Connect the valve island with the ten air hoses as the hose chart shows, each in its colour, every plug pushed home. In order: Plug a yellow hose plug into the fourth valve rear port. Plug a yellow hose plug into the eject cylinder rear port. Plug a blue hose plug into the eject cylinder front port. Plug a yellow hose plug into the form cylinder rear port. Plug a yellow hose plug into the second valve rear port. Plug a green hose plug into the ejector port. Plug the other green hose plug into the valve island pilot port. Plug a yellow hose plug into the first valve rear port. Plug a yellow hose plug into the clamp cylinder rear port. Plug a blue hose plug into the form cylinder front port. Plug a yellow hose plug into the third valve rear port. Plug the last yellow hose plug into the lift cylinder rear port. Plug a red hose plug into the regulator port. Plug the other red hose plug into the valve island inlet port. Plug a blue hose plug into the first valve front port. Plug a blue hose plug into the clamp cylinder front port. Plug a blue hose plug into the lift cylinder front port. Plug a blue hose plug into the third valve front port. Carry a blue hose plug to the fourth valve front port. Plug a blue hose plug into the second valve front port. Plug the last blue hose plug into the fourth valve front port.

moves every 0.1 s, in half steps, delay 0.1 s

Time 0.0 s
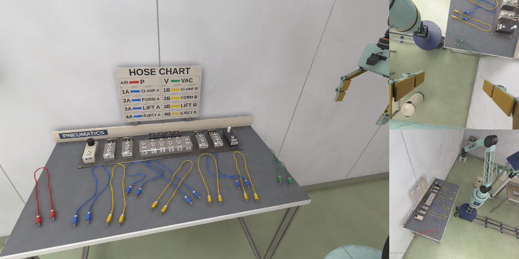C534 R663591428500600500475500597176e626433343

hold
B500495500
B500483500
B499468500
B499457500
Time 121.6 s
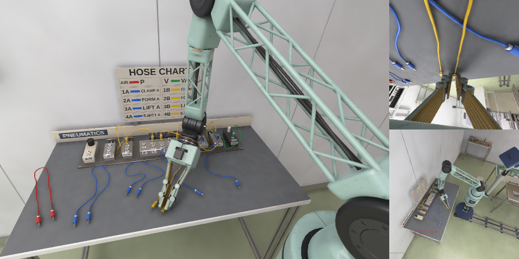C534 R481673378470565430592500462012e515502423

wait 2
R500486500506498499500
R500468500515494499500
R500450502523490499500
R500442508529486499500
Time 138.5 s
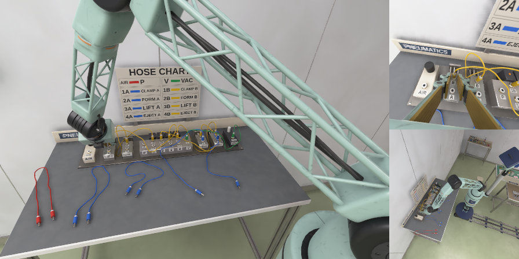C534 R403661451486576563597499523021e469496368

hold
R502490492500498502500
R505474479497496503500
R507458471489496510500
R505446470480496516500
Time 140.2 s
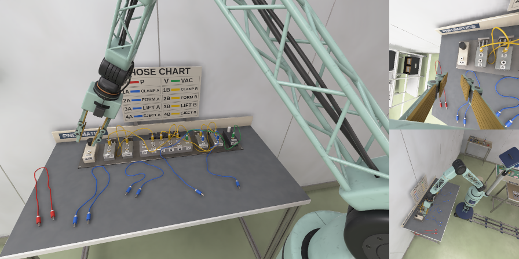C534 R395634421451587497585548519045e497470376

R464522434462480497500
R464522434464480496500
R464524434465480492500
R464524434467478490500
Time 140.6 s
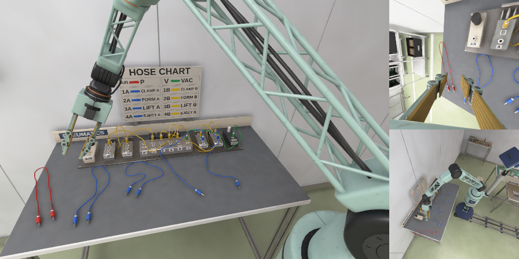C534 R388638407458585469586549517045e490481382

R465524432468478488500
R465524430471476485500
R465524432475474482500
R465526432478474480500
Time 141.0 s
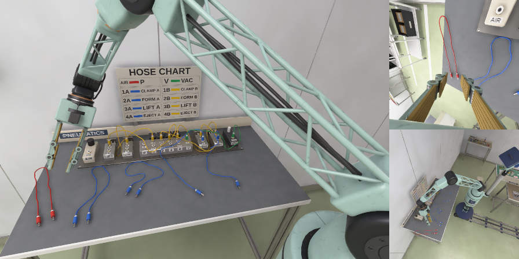C534 R381643392476581446588541523045e478498384

R467526433482474479500
R465526432487474478500
R465526430491476477500
R467530433493476476500
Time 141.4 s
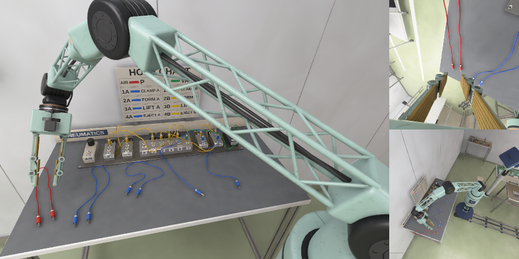C534 R374648378502577437589528537045e462521380

R471534440497476477500
R477542451501480478500
R481544460503484480500
R486546470504486482500
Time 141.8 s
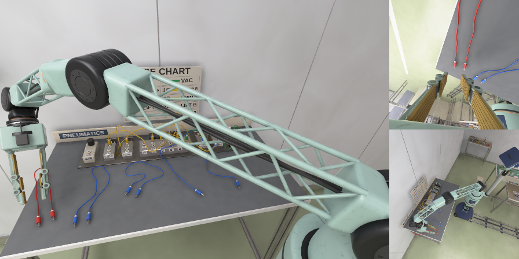C534 R368655366526576440585512551045e448547371

R492548480506490485500
R496538489505494489500
R499524496501496494500
R503514497501498496500
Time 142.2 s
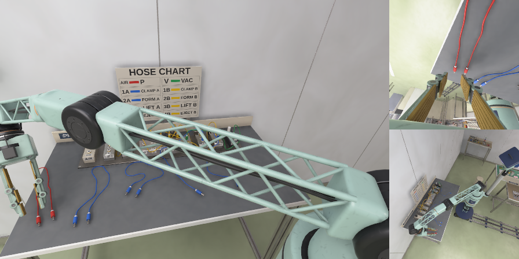C534 R366663363537576446582501557045e442572364

R502506499
hold
hold
hold
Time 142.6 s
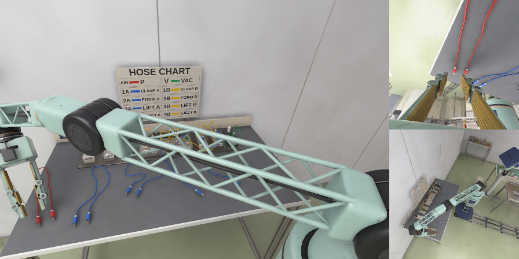C534 R367665363538576447582499558045e441577363

R503516495498500501478
R504532491
R504534493
R501528494500502500500
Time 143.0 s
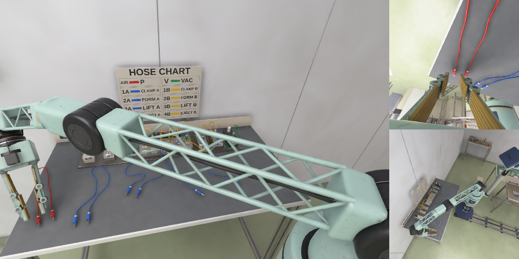C534 R367669361538575446581500558029e441577363

R500518498
R498512500
hold
R500500500
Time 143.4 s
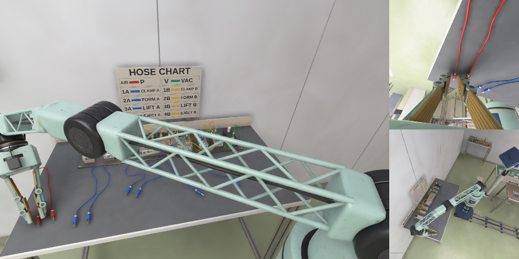C534 R368673361538575446582500557023e441579363

R500500502500500502476
R500502502
hold
hold
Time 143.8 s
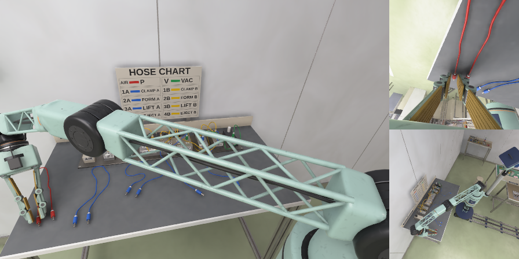C534 R367673361537575446582501557016e441578364

hold
hold
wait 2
R500484500506502501500
R500468500510502502500
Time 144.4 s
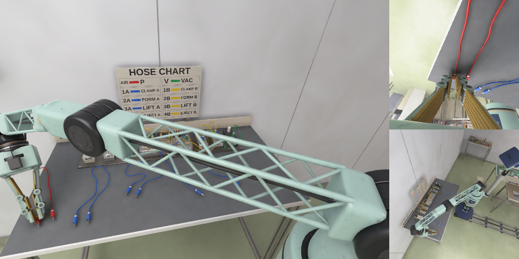C534 R367673361537575446582501557012e441578364

R499456504517502508500
R498454508521502509500
R500448508522502509500
R499446514526504510500
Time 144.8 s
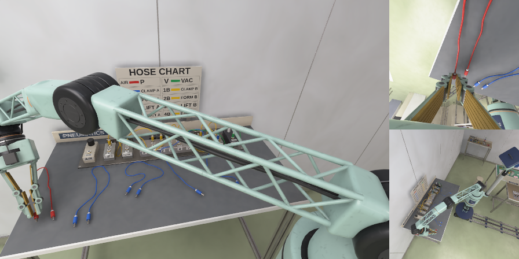C534 R368665362533581451583499555012e442556362

R503440523530504511500
R506436534532504514500
R511438548534506514500
R512444560536506515500
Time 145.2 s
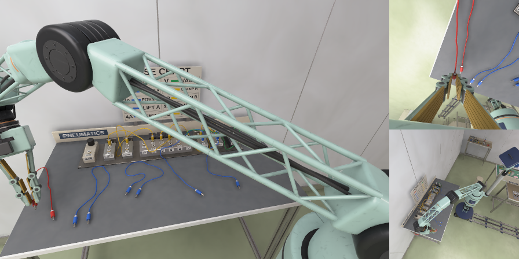C534 R368653366524591466586496552012e448527357

R514454571538506513500
R517464578540506514500
R518476580538506513500
R518480582538506513500
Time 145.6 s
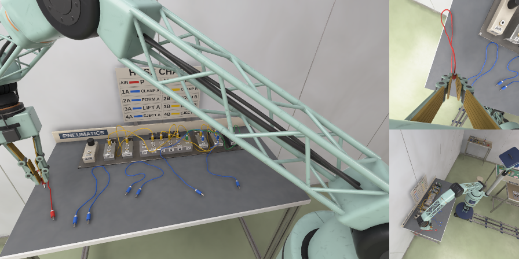C534 R372643381512599489589494545012e458503353

R517484584540506514500
R517484584540508514500
R517484584540508515500
R517488584540506514500
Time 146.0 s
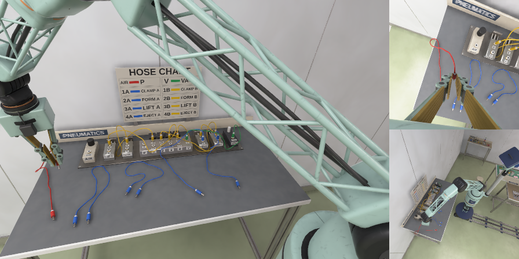C534 R376639400501599514592493539012e465490352

R518488582538506513500
R518492580538508513500
R516500574536508513500
R513508567532506512500
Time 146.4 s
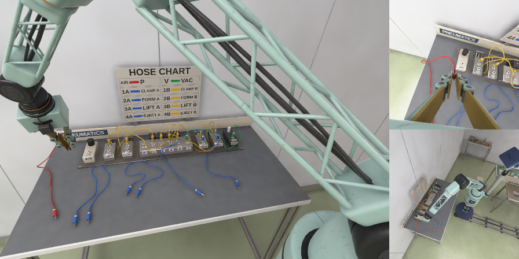C534 R380637418492592539594495533012e470483351

R511520560531506509500
R510530552529506509500
R507540541528506511500
R505548532528506511500
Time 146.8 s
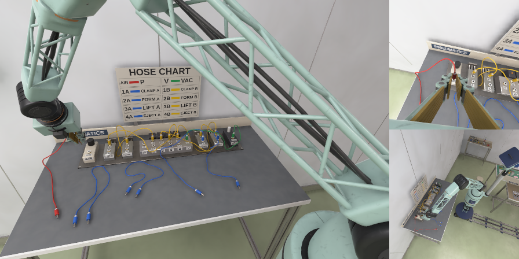C534 R382641431487581556596496528012e469486352

R503552521526506510500
R499550512524504510500
R499536506519504507500
R497524503512502503500
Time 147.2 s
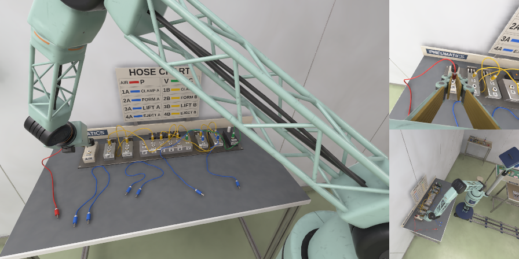C534 R383651435483570570597500524012e461496352

R500516502506502501500
R500512502
hold
hold
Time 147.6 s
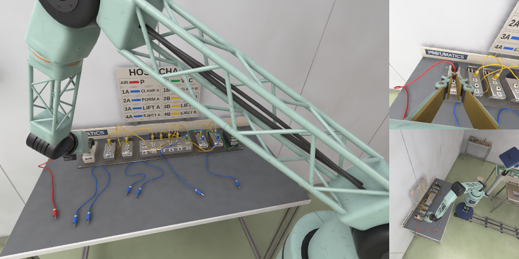C534 R383655436483565574597500523012e458501351

hold
hold
hold
R500506500
